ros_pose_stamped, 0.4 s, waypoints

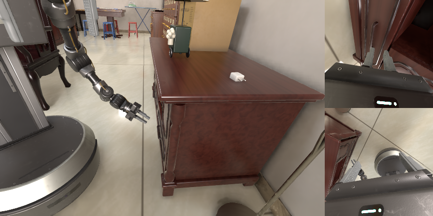R 493 93 682, 0 0 -100, 0 -100 0, 110. L 283 513 140, 79 38 -48, 35 35 87, 26. Camera 809 -21 720, -51 67 -55, 77 63 5
right_pose: {position: {x: 0.4931, y: 0.0926, z: 0.6818}, orientation: {x: 1.000, y: 0.000, z: 0.000, w: 0.000}}
right_gripper: {position: 0.1100}
left_pose: {position: {x: 0.2826, y: 0.5134, z: 0.1405}, orientation: {x: 0.395, y: 0.764, z: 0.409, w: 0.304}}
left_gripper: {position: 0.0263}

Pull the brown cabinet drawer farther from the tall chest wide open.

right_pose: {position: {x: 0.4931, y: 0.0927, z: 0.6458}, orientation: {x: 1.000, y: 0.000, z: 0.000, w: 0.000}}
left_pose: {position: {x: 0.2825, y: 0.5135, z: 0.1045}, orientation: {x: 0.395, y: 0.764, z: 0.409, w: 0.304}}
